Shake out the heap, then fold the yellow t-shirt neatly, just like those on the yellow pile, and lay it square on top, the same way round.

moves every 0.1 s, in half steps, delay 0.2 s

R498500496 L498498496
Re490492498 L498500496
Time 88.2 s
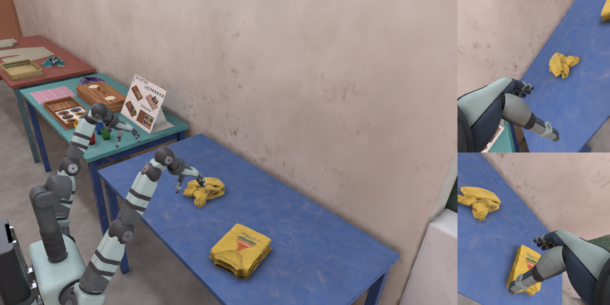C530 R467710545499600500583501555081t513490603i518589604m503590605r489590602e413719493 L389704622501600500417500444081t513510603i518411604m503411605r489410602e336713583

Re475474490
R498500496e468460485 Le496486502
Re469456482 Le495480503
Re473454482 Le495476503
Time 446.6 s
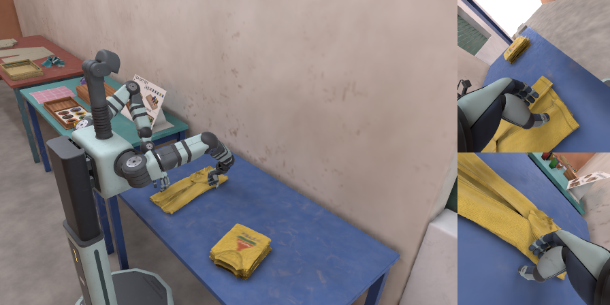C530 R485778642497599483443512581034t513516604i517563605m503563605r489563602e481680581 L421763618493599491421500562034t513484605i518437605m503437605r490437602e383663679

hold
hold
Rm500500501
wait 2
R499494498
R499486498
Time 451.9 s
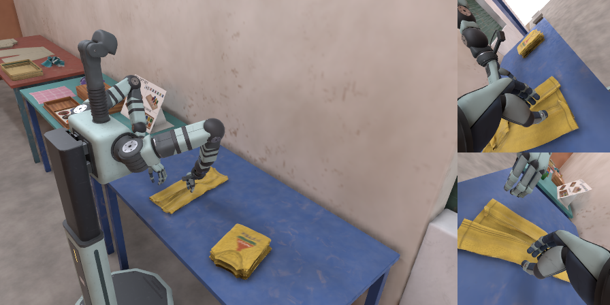C530 R457763612492599493459503591019t513525604i518556605m503557605r489558602e488655560 L418756619498599490410503543024t513479605i518442605m503443605r490442602e383658684

R452516459507520501500 L487536500501478497500
R455520460505520502500 L488536499501478497500
R453526461505522502500 L487536500499478498500
R456528466504520500500 L488532499499480498500
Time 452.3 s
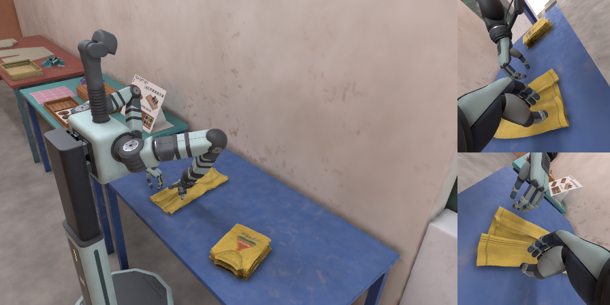C530 R447766604490600499473498596023t513522604i518557605m503558605r489558602e491661552 L416764620502599489404505529024t513479605i518442605m503443605r490442602e382671687

R463524472504516500500 L488528499499484498500
R471518479504512500500 L490520498499488498500
R481512485503508501500 L492514497502492499500
R489506492500504500500 L495508498502494499500
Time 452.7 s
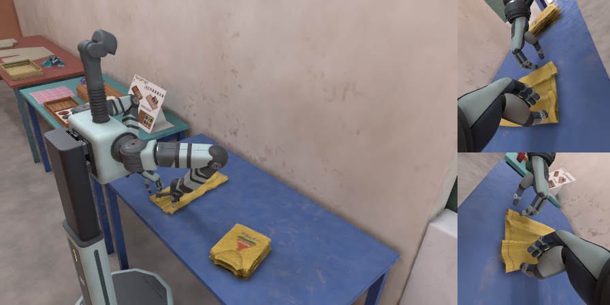C530 R439772597490599504486495599023t513522604i518557605m503558605r489558602e492675546 L414771620504599489401505515024t513479605i518442605m503443605r490442602e378684688

R494502496500502500500
R497500499
hold
hold
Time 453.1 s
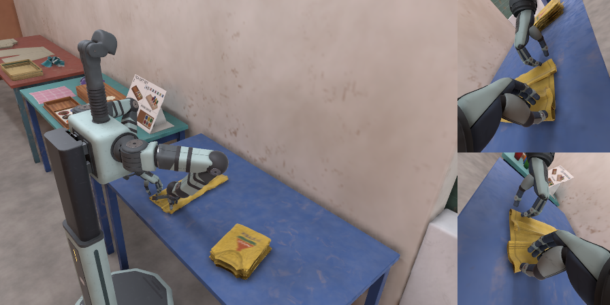C530 R437773596490599505490494599023t513522604i518557605m503558605r489558602e492680543 L413773620505599490401506512024t513479605i518442605m503443605r490442602e377689688

hold
hold
R496500502
Re498506496
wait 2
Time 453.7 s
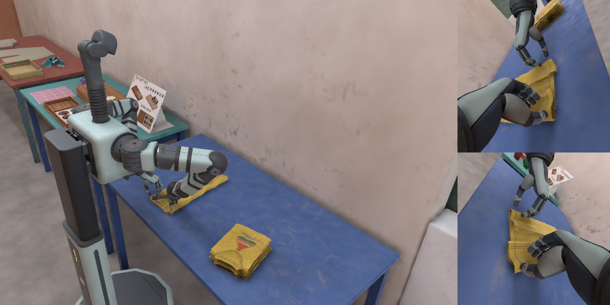C530 R437773596490599505490494599023t513522604i518557605m503558605r489558602e492680544 L413773620505599490401506512024t513479605i518442605m503443605r490442602e377689688

hold
Rt500497500i500502500m500502500r500502500 Lt500502500i500498500m500498500r500498500
hold
R496500497500502500500t500498500 L500498500499498498500t500502500
R495500498502504499500 L499500498499496498500
R495500498502506499500 L499500498500494500500
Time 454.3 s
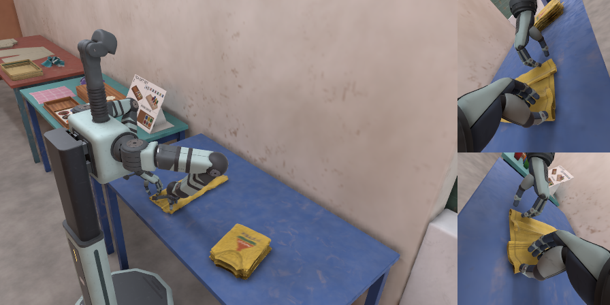C530 R437773596490599505490494599027t512519604i518559605m503559605r489560602e492681543 L413773620505599490401506512027t513480605i518441605m503441605r490440602e377689688

R494500496500506500500 L501502497502494499500
R494502496500508500500 L501502497502494499500
R495502498502508499500 L499504498502494499500
R495504498501506497500 L499504498502492499500
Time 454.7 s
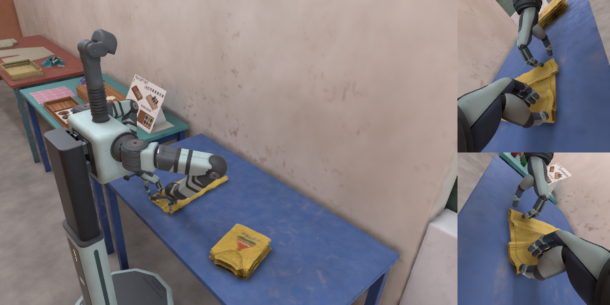C530 R436773596490599506494494600028t512519604i518559605m503559605r489560602e492683541 L414773619506599490400506508028t512481605i518440605m503441606r490440602e377690688

R495504498501506497500 L498506496500492500500
R495504498502508499500 L499506498499492498500
R495506498500508500500 L499506498501492497500
R495506498502508499500 L497508499502494499500
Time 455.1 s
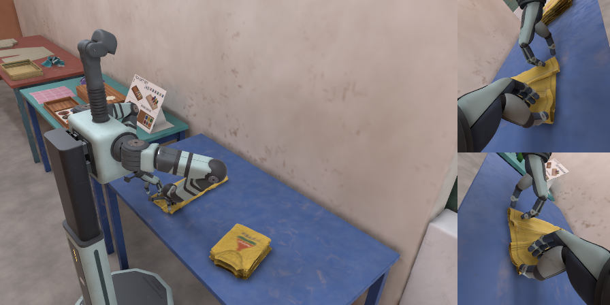C530 R435774595492599507499493600028t512519604i518559605m503560605r489560602e491687540 L414774619506599491400507502028t512481605i518440605m503441606r490440602e377694687

R497506499502508499500 L497508499502494499500e493522495
R497508499502506499500 L499508498501492497500
R497508499502506499500 L497510499501492497500
R497510499 L497512499500496500500
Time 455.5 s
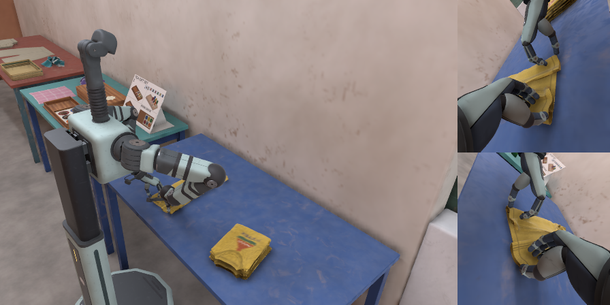C530 R435776595492599508505492600028t512519604i518559605m503560605r489560602e490692539 L414776619508599492400508497028t512481605i518440605m503441606r490440602e376699685

R497512499 L497514499
R497514499 L497512499
R498512501 L497510499
R498508501 L497508499
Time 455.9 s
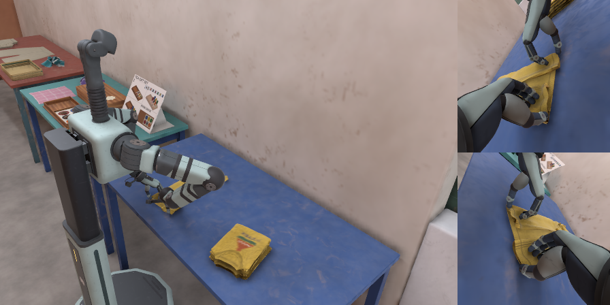C530 R435778595493599509507492599028t512519604i518559605m503560605r489560602e489695539 L415779619508599492400508494028t512481605i518440605m503441605r490440602e375702684

R497504499 L497506499
hold
hold
Lm501499500
